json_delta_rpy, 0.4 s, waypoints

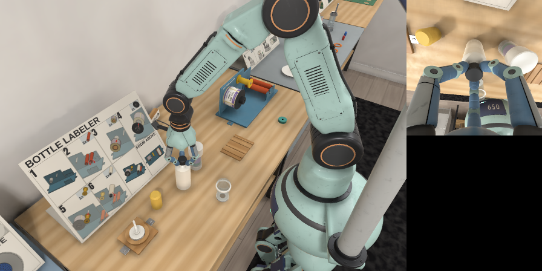R 413 16 135, 1 0 -100, -67 -74 0, 22, tips 0 -19 146, 16 9 146, -17 10 146. Base. Camera 199 614 844, 17 -71 -69, -97 -24 1

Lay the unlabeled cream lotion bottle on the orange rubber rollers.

{"arm": {"position": {"x": -0.5, "y": -10.7, "z": 48.6}, "rotation": {"roll": 3.5, "pitch": -4.8, "yaw": -2.1}, "grip": 0.05, "thumb": {"thumb_x": 0.0, "thumb_y": 23.9, "thumb_z": -13.7}, "index": {"index_x": -29.7, "index_y": -16.8, "index_z": -21.6}, "middle": {"middle_x": 30.3, "middle_y": -17.4, "middle_z": -23.0}}, "base": {"forward": 0.1, "left": 0.0, "turn_left": 0.0}}
